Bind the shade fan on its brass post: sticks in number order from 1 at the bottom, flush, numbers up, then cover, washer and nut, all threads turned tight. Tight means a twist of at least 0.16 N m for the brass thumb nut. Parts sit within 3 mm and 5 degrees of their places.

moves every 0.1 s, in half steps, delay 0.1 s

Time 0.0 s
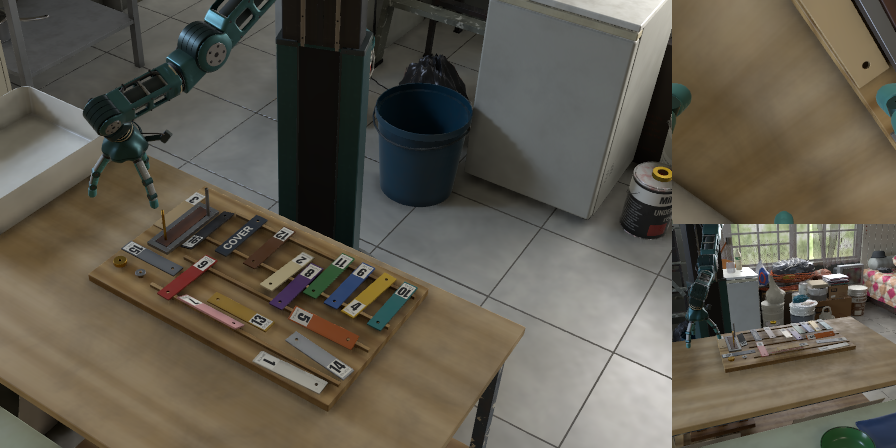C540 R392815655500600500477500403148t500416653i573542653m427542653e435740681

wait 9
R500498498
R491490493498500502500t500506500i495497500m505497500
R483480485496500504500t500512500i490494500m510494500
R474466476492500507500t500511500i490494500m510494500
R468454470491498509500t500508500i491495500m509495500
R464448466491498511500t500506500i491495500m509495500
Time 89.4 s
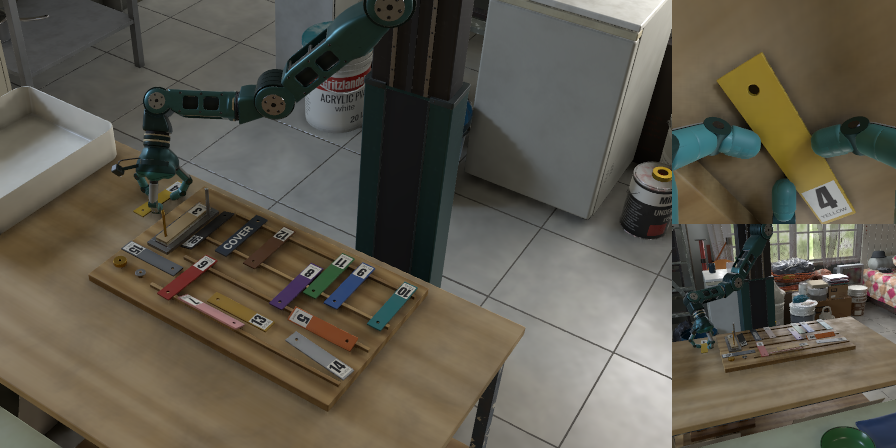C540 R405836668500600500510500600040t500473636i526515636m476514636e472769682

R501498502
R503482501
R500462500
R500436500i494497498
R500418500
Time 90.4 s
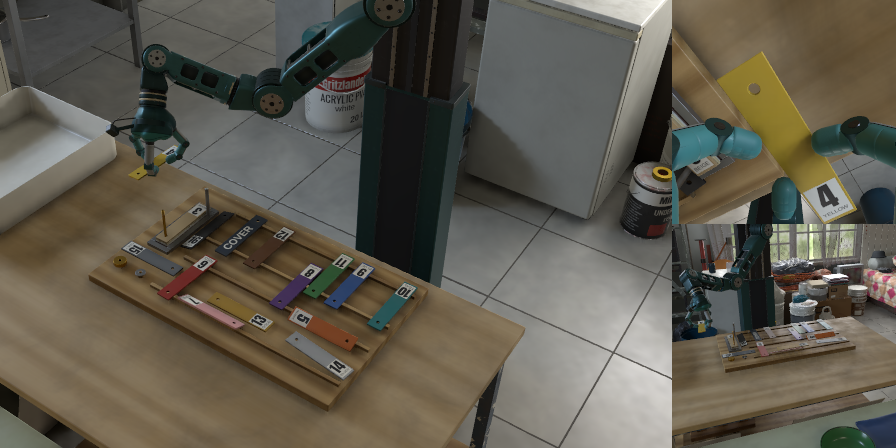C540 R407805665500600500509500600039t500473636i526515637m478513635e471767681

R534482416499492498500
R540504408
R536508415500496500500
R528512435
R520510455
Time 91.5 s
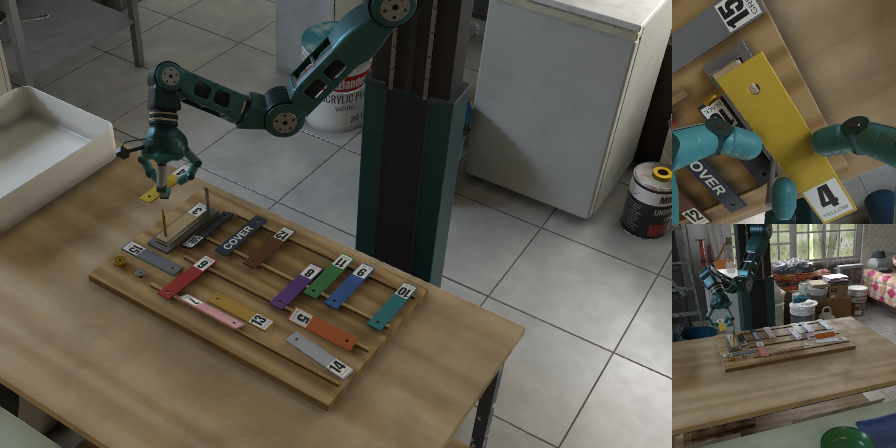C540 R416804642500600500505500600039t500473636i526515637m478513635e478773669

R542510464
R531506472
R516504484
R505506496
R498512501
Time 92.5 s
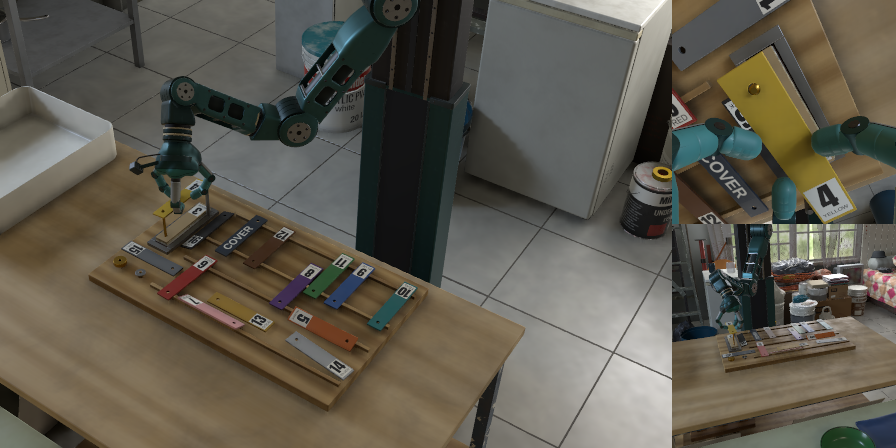C540 R424809635500600500505500600039t500473636i526515637m478513635e484777667

R500522500
R502546499
R502560499
R500556500
R500548500
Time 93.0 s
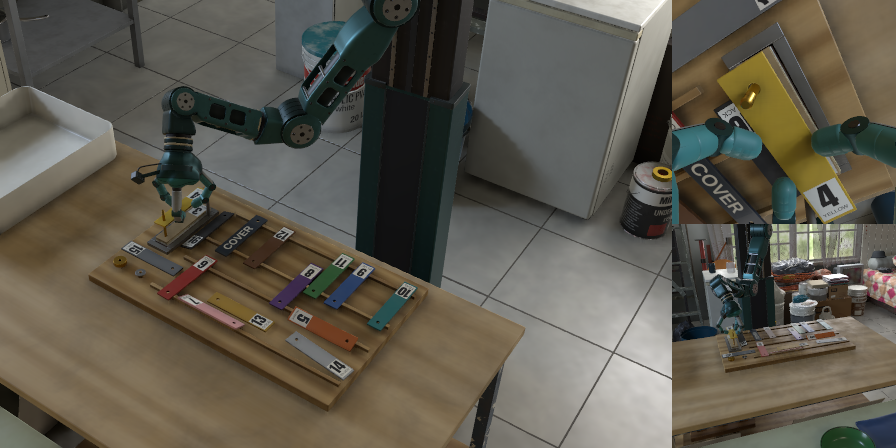C540 R424818635500600500505500600039t500474636i527515637m478513635e486779668

R502538499500502500500
R502524499t500499500i496498498m501500500
R502512499501502502500t500496502i500500501m496502502
Rt500493503i502501502m493504503
Ri503502502m493504503
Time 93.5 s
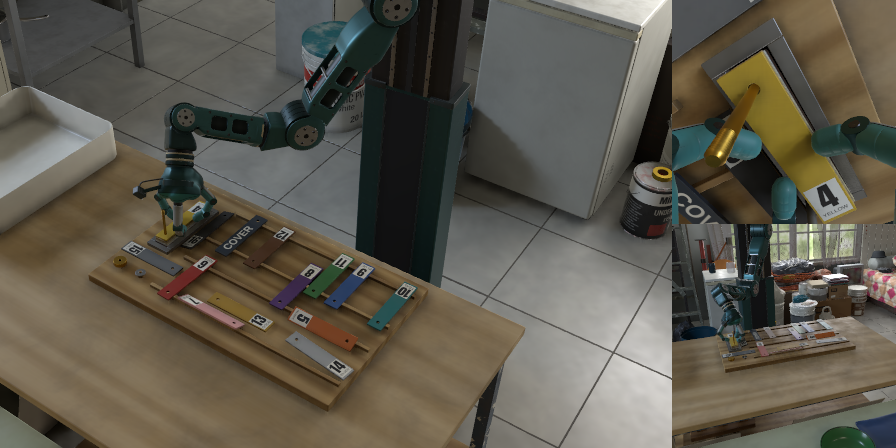C540 R424825635500600500506500600042t500471637i526515637m476514637e488780668

Ri503502502
Ri502501501
R500496500
R500476500
R500450500
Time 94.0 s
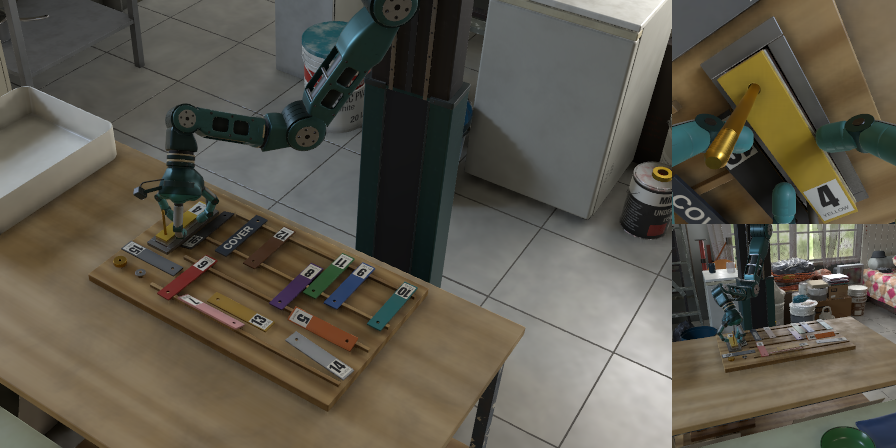C540 R424824635500600500506500600051t500467639i530517639m470517639e488780668

R497424499i499500500
R501406496t500501498i498499498m502499498
R519408481499496498500t500503498i497498499m503498499
R540424463501492497500t500501498i498499498m502499498
R560458443501488497500t500500501i498499499m502499499
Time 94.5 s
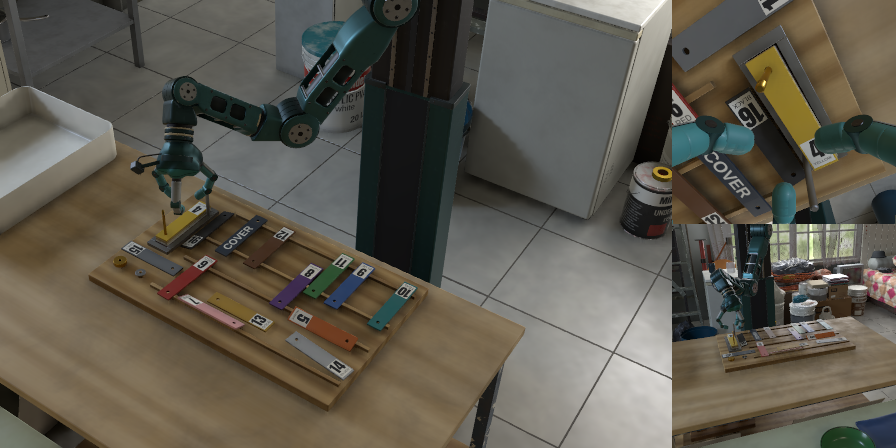C540 R426804632500600500504500600047t500469637i528516638m472516638e484777665

R574484426500486500500t500502500i496498498m504498498
R580500421500486500500t500500499i501500500m499500500
R580502421500486500500t500500499
R580502421499484498500t500499500i502501500
R580502421499484498500
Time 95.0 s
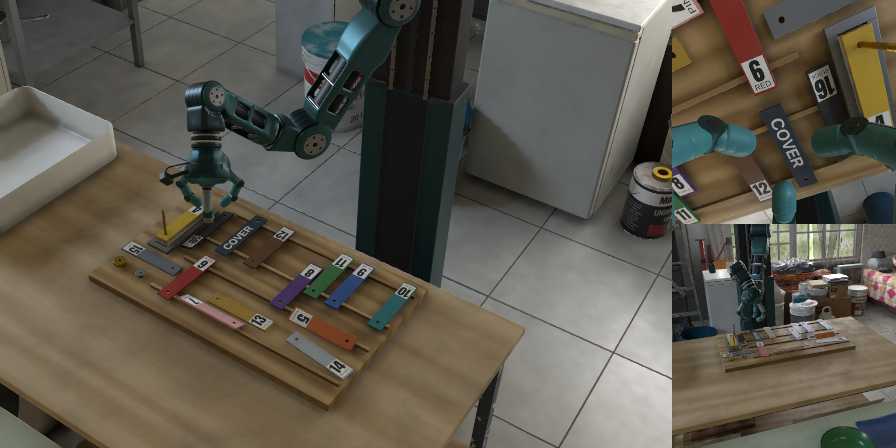C540 R445801613500600500492500600046t500469636i527516637m473516637e493780657

R580502421499484498500
R580502421500486500500
R580502419500484500500
R582502418500484500500
R580502421499484498500
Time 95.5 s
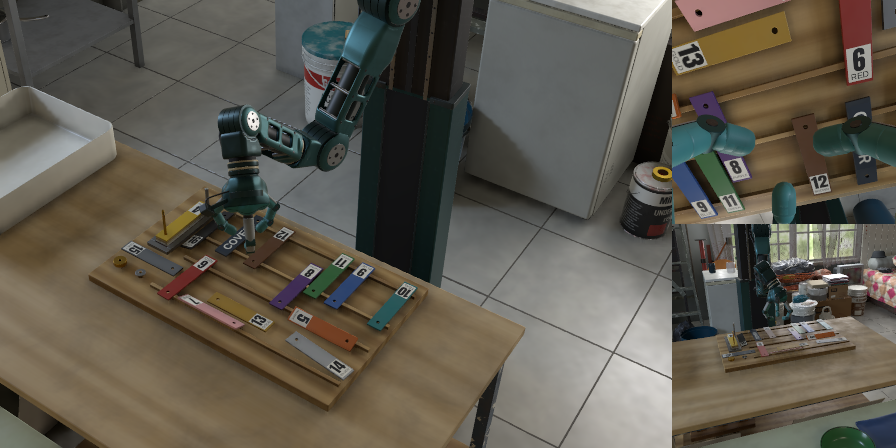C540 R466801593500600501478499598047t500468636i527516636m472516637e502780647

R580502421497486499500
R580502421497484499500
R580500421498484501500
R580500421500484500500
R579504422500486500500
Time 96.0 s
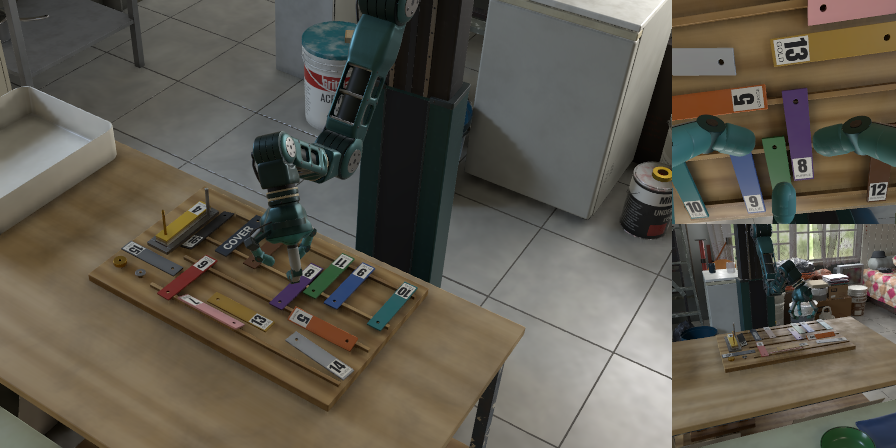C540 R487802572500600501465499594047t500468636i527516636m472516637e509777636

R572518428497486499500
R563532438497488499500
R540542463
R519540483498496501500
R503528497
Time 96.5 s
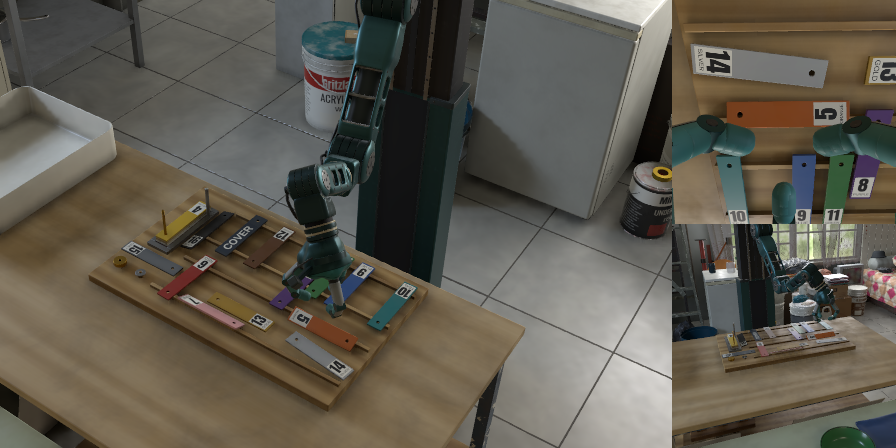C540 R502809557500600501456499590047t500468636i527516636m472516637e515775631

R500510500
hold
hold
R493516505
R486532509
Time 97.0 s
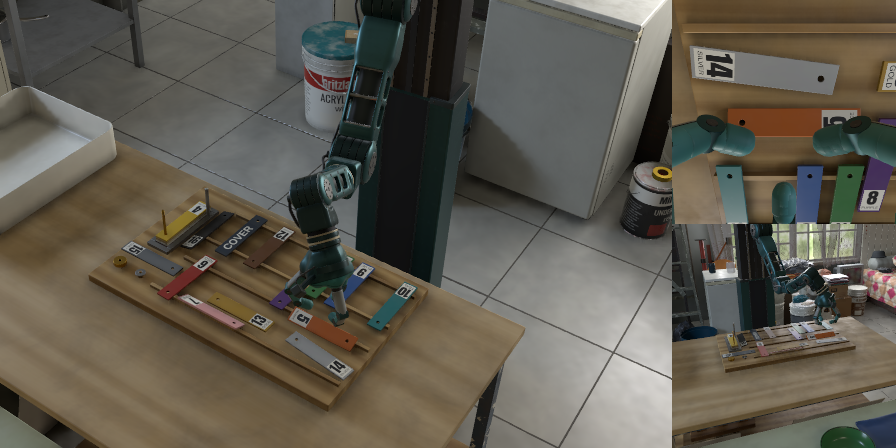C540 R502811557500600500455500589047t500468636i527516636m472516637e515776632

R481548513
R481550513
R483546512
R486536509501500497500
R492518503510500492500
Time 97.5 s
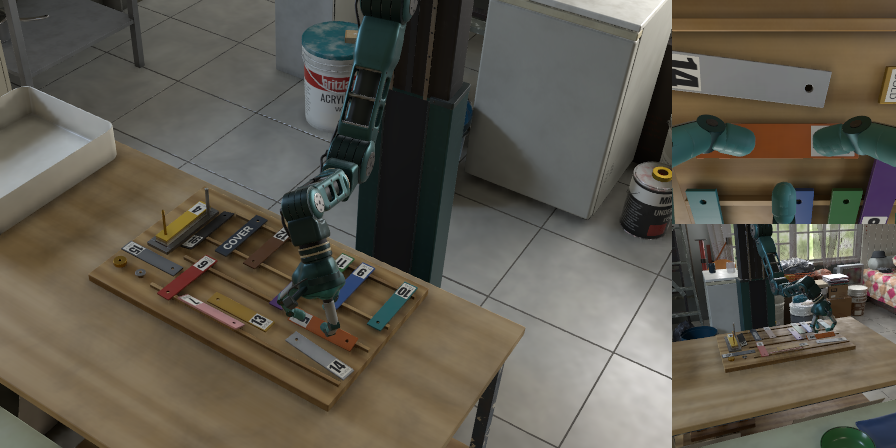C540 R497822560500600500456500590047t500468636i527516636m472516637e514778635

R497504499521500486500
R499498498526500484500
R500500500526500483500
R500500500526500483500
R498500501526500483500
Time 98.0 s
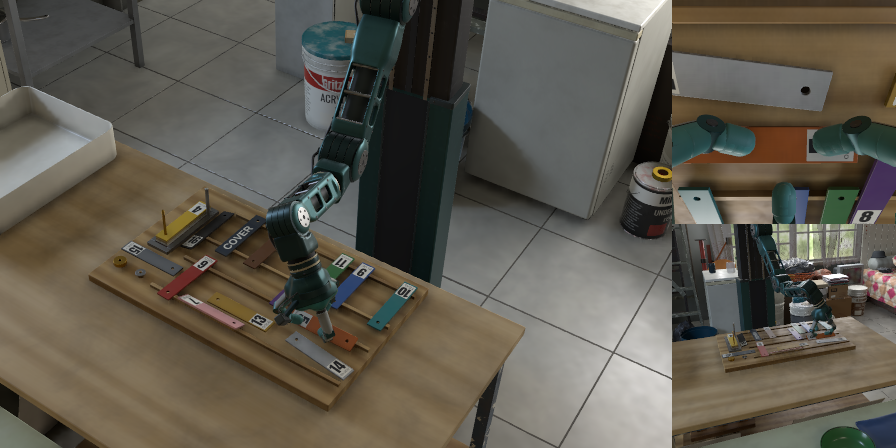C540 R497824561513597519455489588047t500468636i527516636m472516637e508768625

R500506500518500490500
R500514500
R501522502
R500520500
R500518500
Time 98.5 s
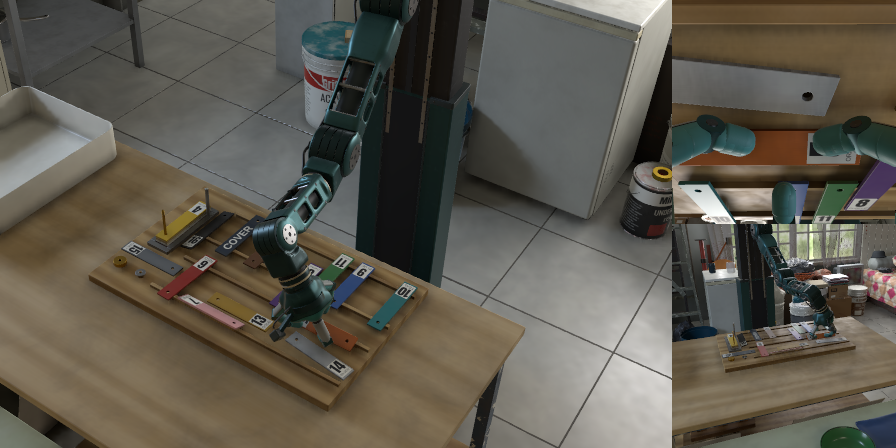C540 R497827561519594529454483587047t500468636i527516636m472516637e505762620

R499512498
R500508500
hold
Rt500499500
Rt500501500i498499500m503498499
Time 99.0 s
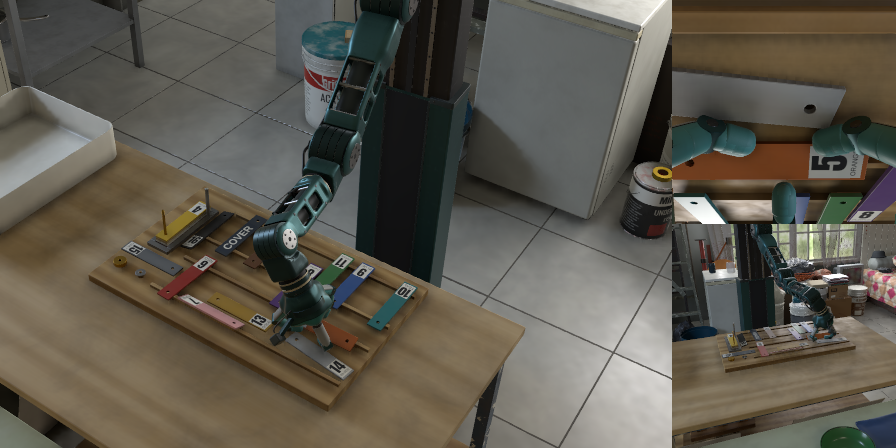C540 R497829561519594528454483587046t500469636i527516636m472516637e505762620

Rt500504500i496498500m505497499
Rm504497500
Rt500505500i496498500m504498500
Rt500501500i499500500m501499499
Rt500501499i498499499m504498498
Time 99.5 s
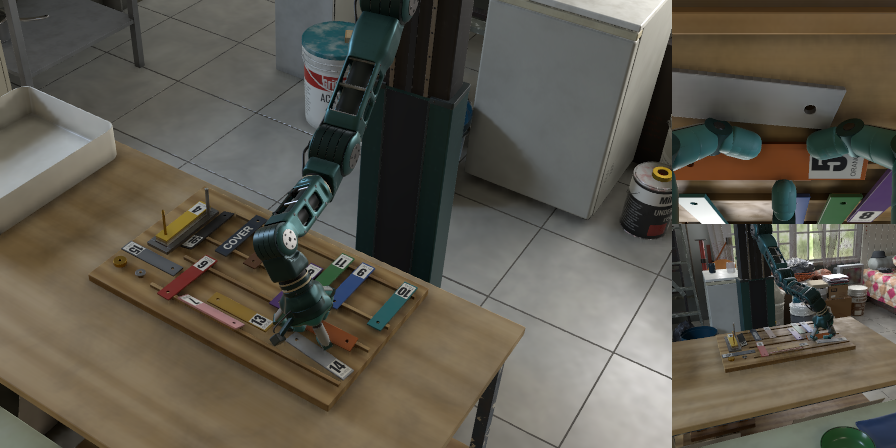C540 R497829561519594528454483587037t500474636i523513636m476514636e505762619

R500502500
Rt500502500i497498499m505497499
R500496500t500502500
R499478498496500501500m504497498
R500456500495500504500t500502500m503498499
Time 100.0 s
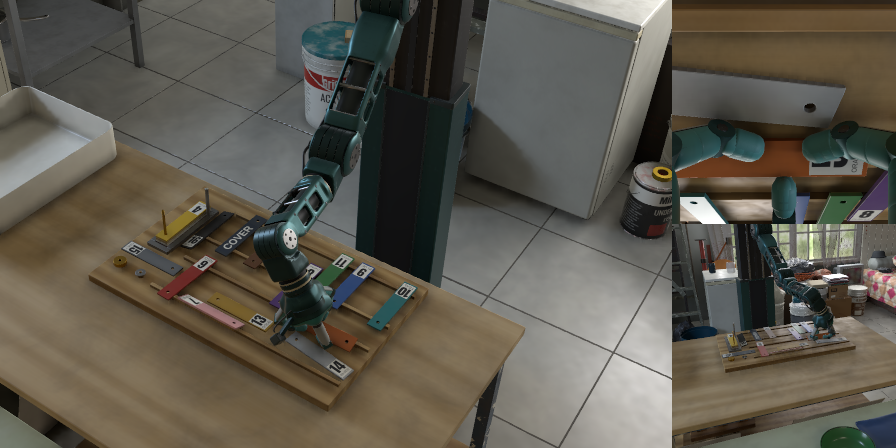C540 R497827561518594528454484587030t500476635i520511634m481511635e505763620

R501428502491500505500t500499501i502501502m498501501
R503414501489498506500m497502502
R501442502
hold
R500502500502500499500
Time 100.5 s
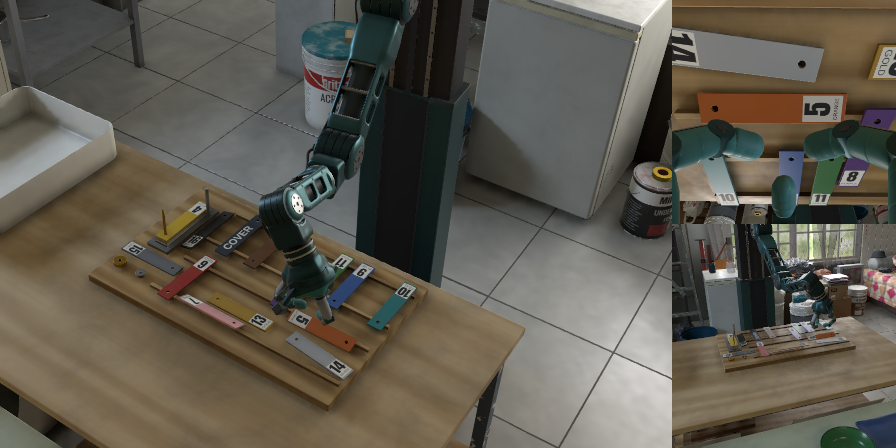C540 R497813561515597522454487588033t500475636i522512636m478512636e507767623

hold
hold
hold
R512514492498500501500t500496500i503502500m497502500
R525530481497500503500t500493500i506503500m494503500
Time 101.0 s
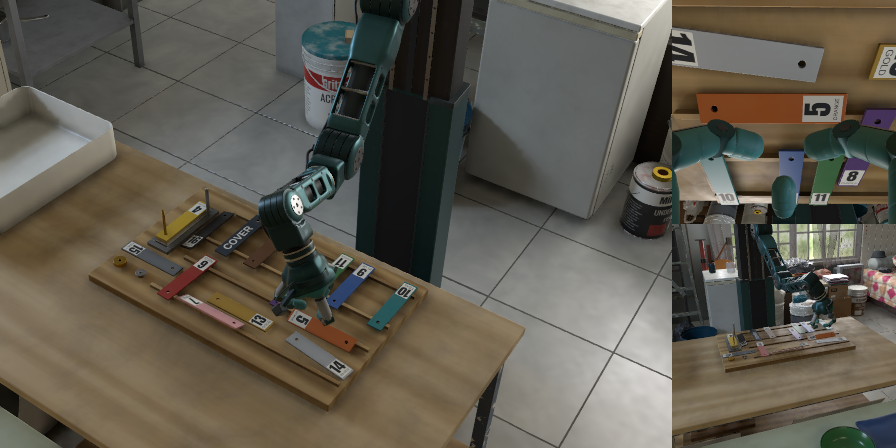C540 R498814560515597521454487588035t500474636i522513636m478513636e507767623

R534540475495500504500
R530540477495500504500
R519540487
R507536495
R500532500
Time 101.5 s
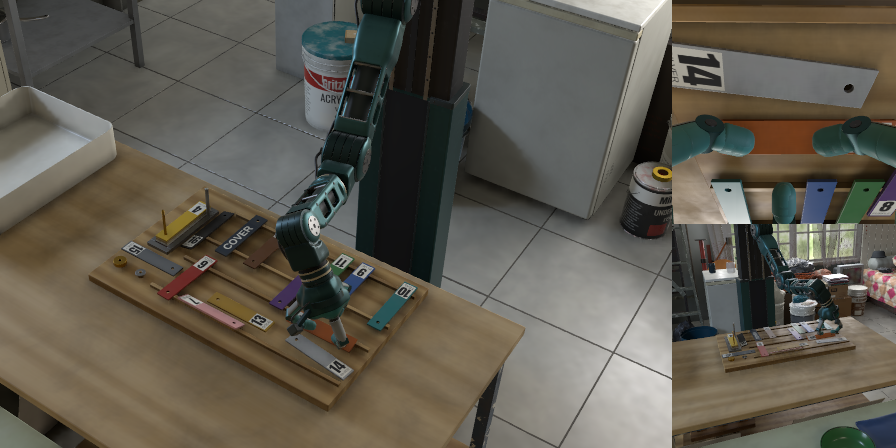C540 R504825556512597519454488588047t500468636i527516636m473516636e511767622

R500528500
R499522498
R500516500
R500508500
hold
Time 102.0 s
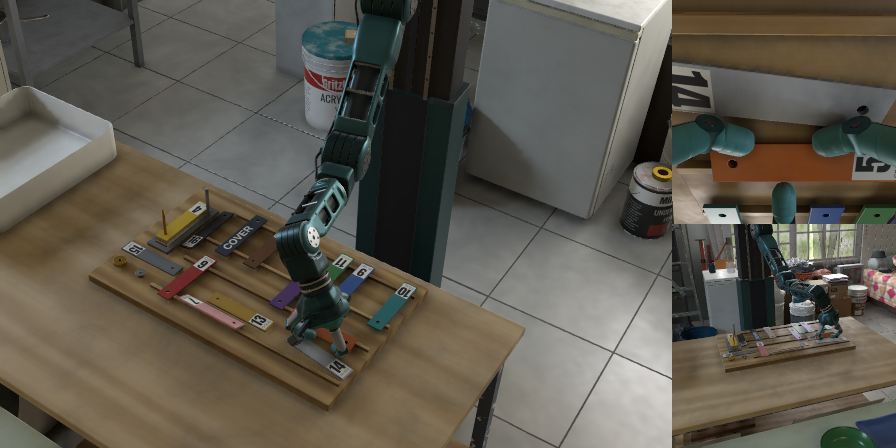C540 R504829556512597519454489588047t500468636i527516636m473516636e511767622

Rt500500501
R501504502500500500500t500502501i498499501m502499500
Rt500505501i496498501m504498500
Rt500504500
Rt500505500i496498501m499500500
Rt500502499i499500500m502499499
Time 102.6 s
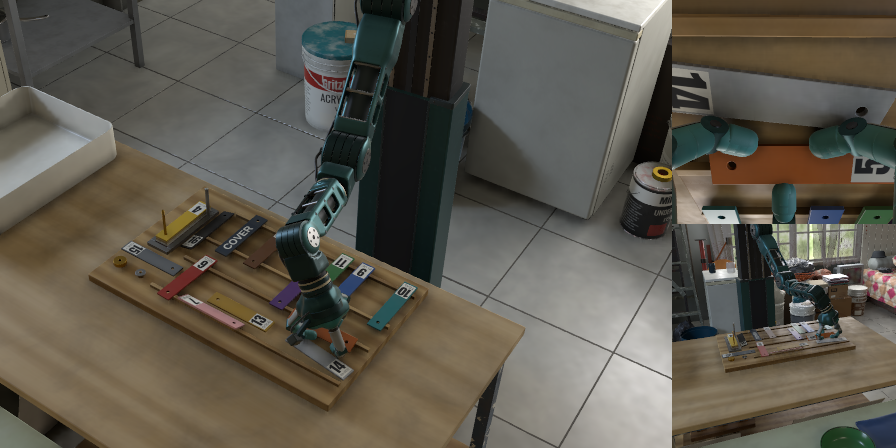C540 R503829556512598518454489588041t500471637i524514636m474515637e511767622

Rt500504497i497499498m505497497
hold
R501502502t500504498m506497498
R500498500
R500494500
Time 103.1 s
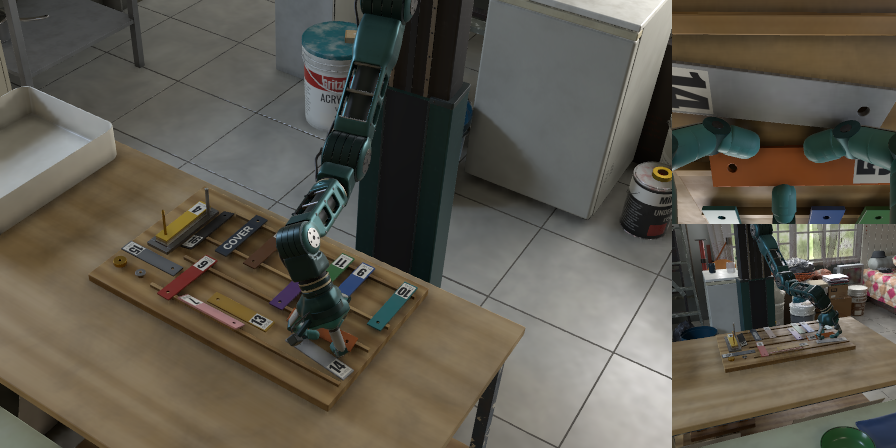C540 R504830556512597519454489588038t500472636i521512634m475515636e511767622

R500490500
R500486500
R500482500i499499501
R500486500
hold
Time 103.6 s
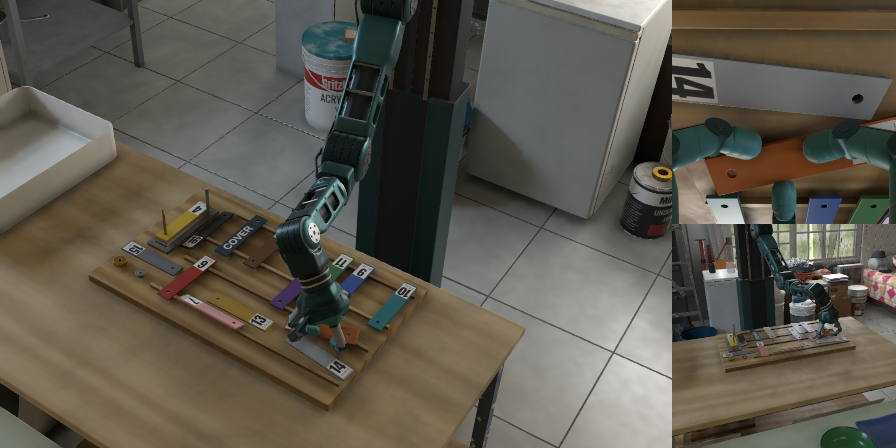C540 R504826556512598519454489588035t500473636i520512635m477513636e511768623

Rt500504499i498499500m504497499
hold
R500500500
R511500507500502500500
R521500512500504500500
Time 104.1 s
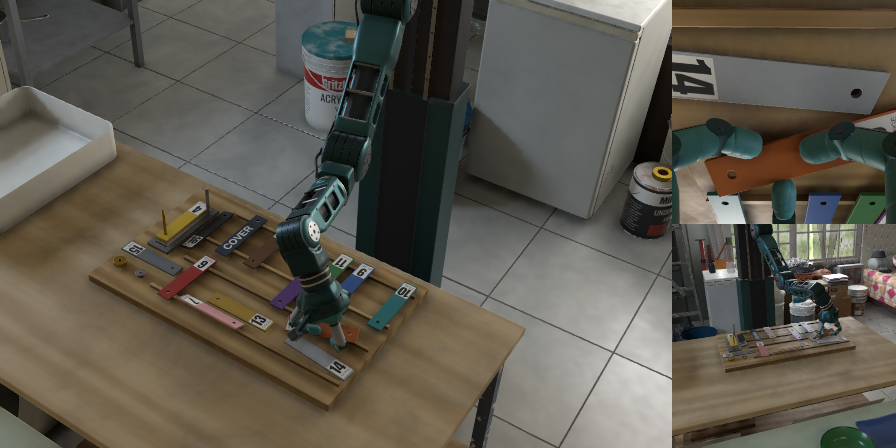C540 R504826556512597519454489588033t500474637i519511635m477513636e512768623

R534500505
R542500492i501500500m503498499
R545500478t500503498m502498499
R543500472498500501500i501501500m502498499
R540500469496500501500m502498499
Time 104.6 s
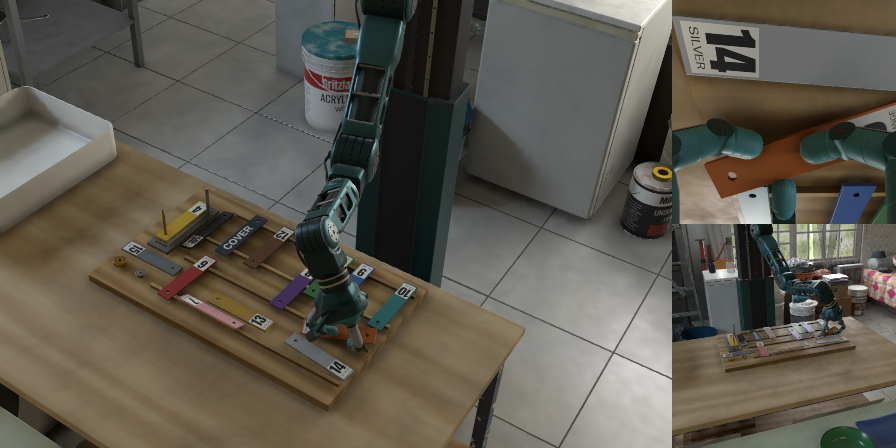C540 R515826553512598518456489589033t500474637i519511635m477513636e516769622

R542500468t500502499i501501501m501498500
R558500459494502502500m501498499
R574500446491502503500m502498499
R583500439491502503500m502498499
R581500440489500504500
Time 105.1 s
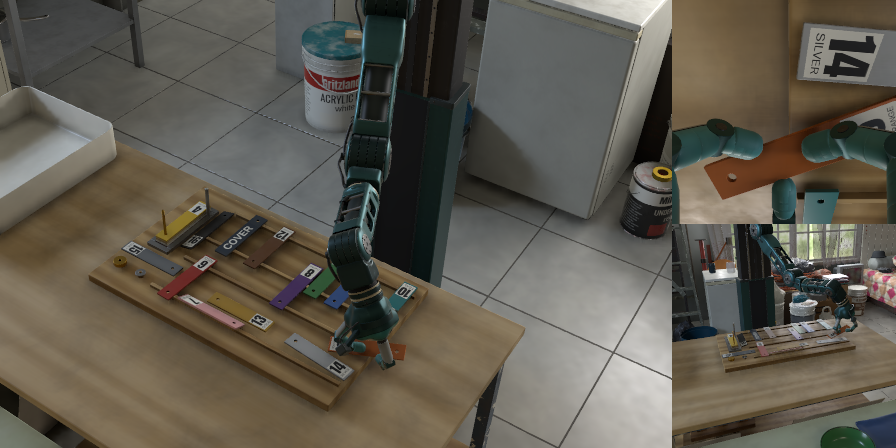C540 R530826542510599513457493590034t500474637i520512635m477513636e524763615

R564504454488500508500
R548508468486502513500m501498499
R538510476484502516500m501498499
R538510480484502514500m501498499
R542516485486502509500m501498499
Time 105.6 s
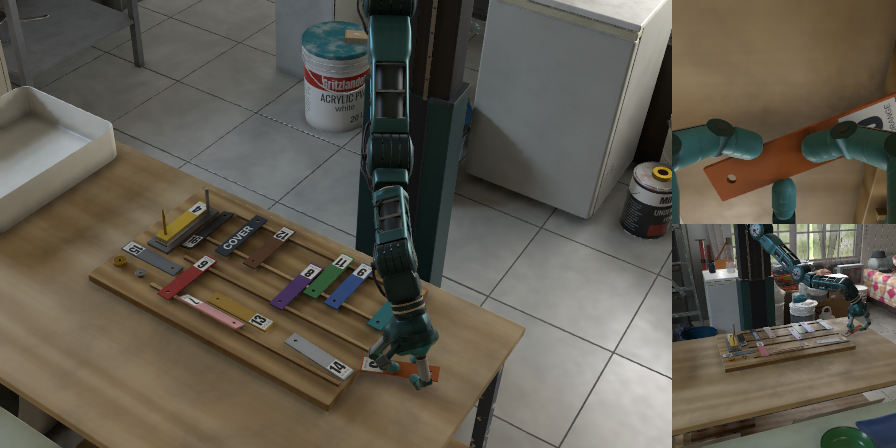C540 R543828532500600502458498591034t500474637i520512636m477513636e534760613

R544520493486500503500m502498499
R546520516489498500500m502497499
R544514542493496498500m502497499
R549510568496492499500m501497499
R552506581495488504500m501498499
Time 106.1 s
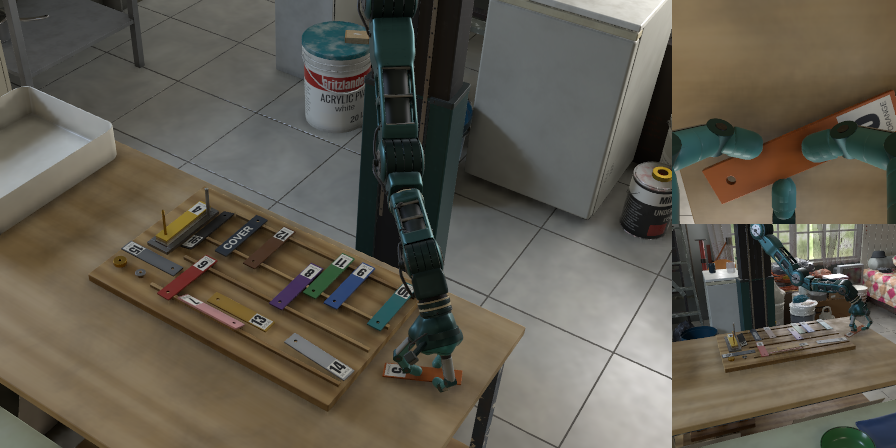C540 R555832538499600493456505590034t500474637i520512636m477513636e539771623

R546506577495488510500m501498499
R534506560496490512500m501498499
R521508537500494511500m501498499
R513510519501498508500m501498499
R506506506m501497499
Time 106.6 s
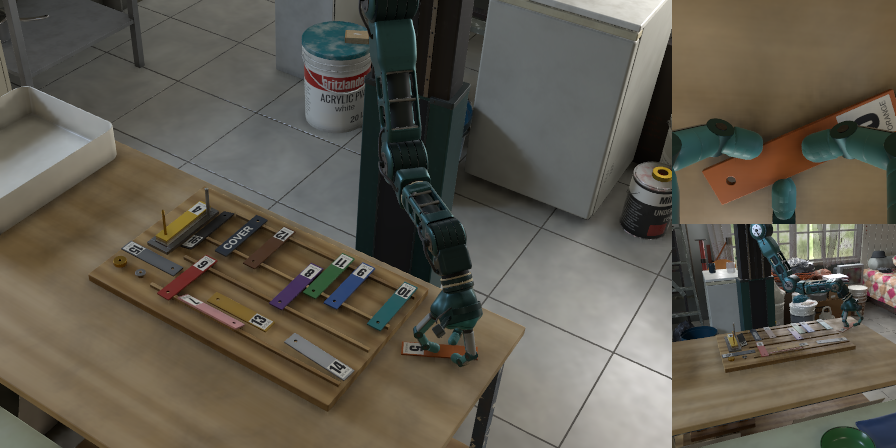C540 R563834552491599490449504586034t500474637i520512636m477513636e543780637

Rm501497499
Rm501497499
Rm501497499
Rm501498499
Rt500501500m500499500
Rt500499500m499500500
Rt500498500i501501500m499501500
Rt500497500i502501500m498501500
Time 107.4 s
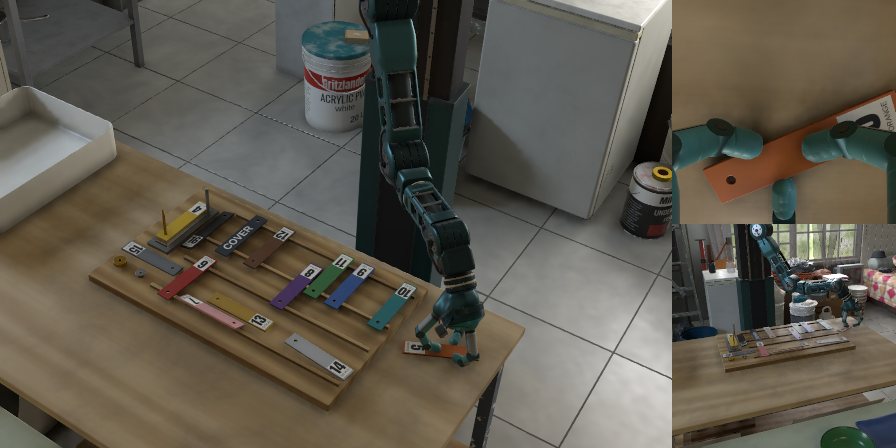C540 R563834552490599490449503586034t500473637i520512636m477513636e543780637

Rt500497500i503502500m497502500
Rt500495500i506504501m495503502
Rt500495502i507504503m495503503
Rt500496502
Ri503502502
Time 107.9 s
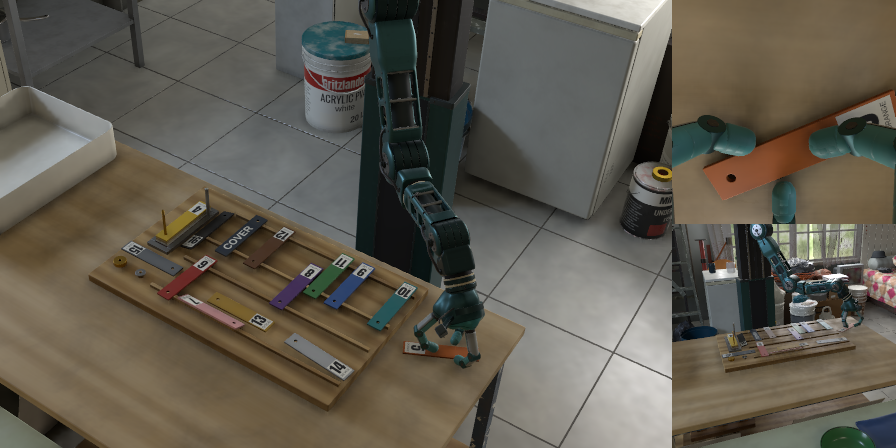C540 R563834552490599490449504586048t500467638i527516637m472516638e543780637

R499500503
R501488502m497502501
R500478500m497502501
R499480498m499501500
hold
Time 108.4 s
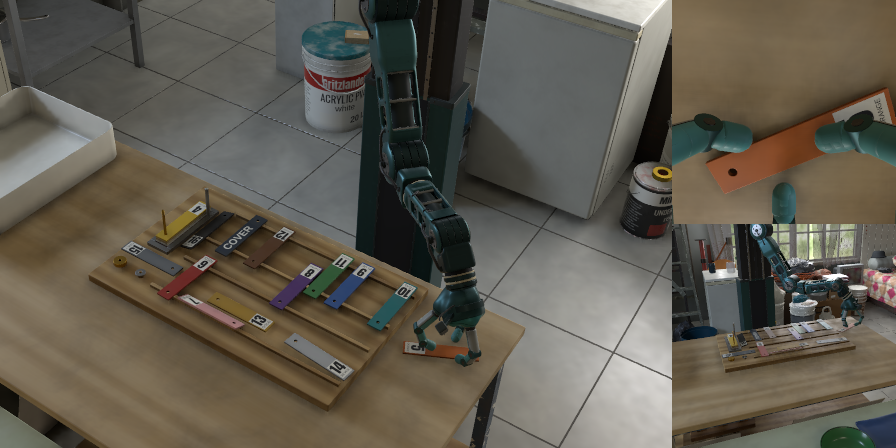C540 R563831552490599490449504586052t500466639i529517639m470518639e543780637

R500498500m501499500
hold
R500496500
R500480500502500499500
R500460500505498496500
R498440501508486493500
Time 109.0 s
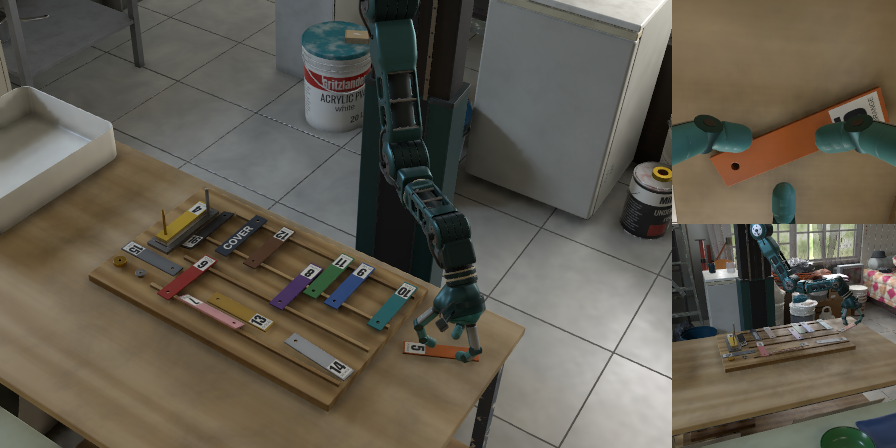C540 R563828552491599491449503586051t500466639i529517639m471517639e543779636

R496436501512470492500
R494456502514444491500
R495482504514420491500
R494498506511408494500
R495500504506404498500
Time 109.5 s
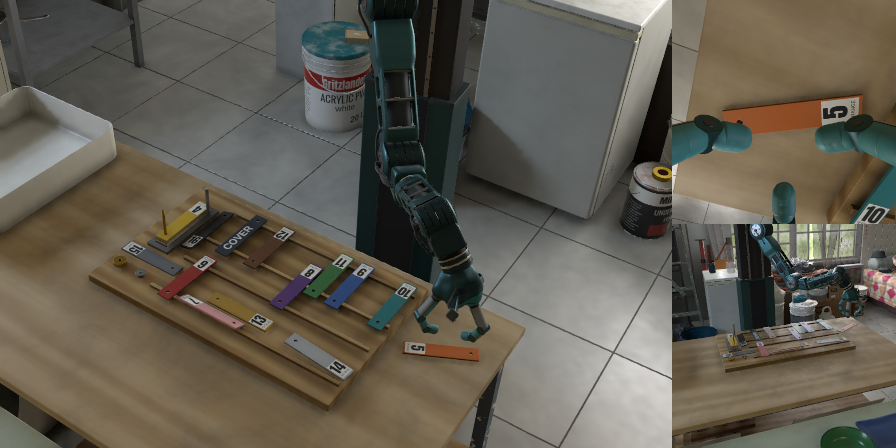C540 R562818553500600500412500548051t500466639i529517639m471517639e539774626

R496500506502402499500
R496502506499404498500
R496518506501410497500
R496534506502422499500
R497544503500448500500
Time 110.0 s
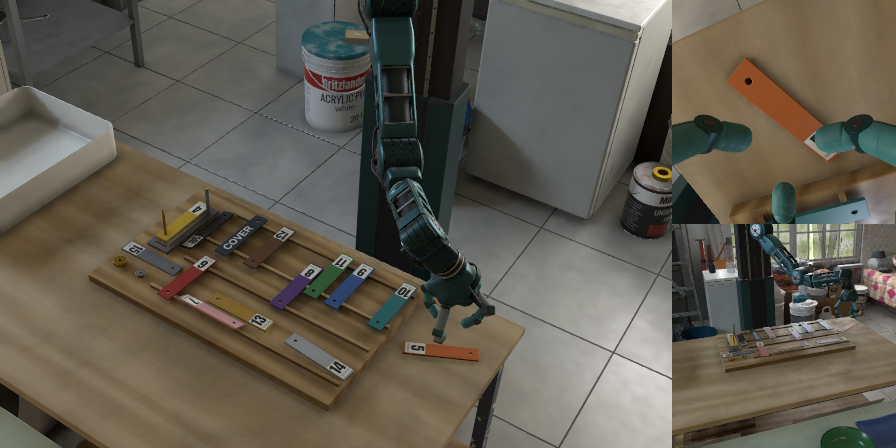C540 R561821555500600500403500476051t500466639i529517639m471517639e538763615

R499542503500476500500
R500526500500492500500
R500508500
hold
hold
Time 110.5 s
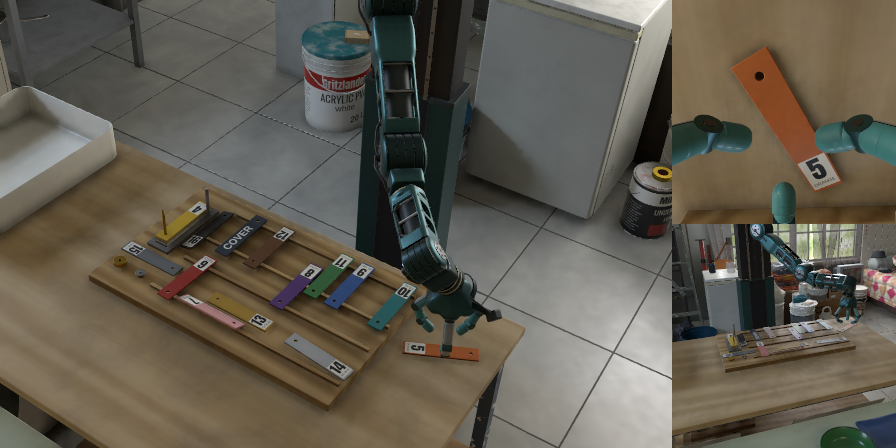C540 R561827555500600500409500459051t500466639i529517639m471517639e538760613

R502520499
R501540497500502500500
R502540499
R500526500
R500516500
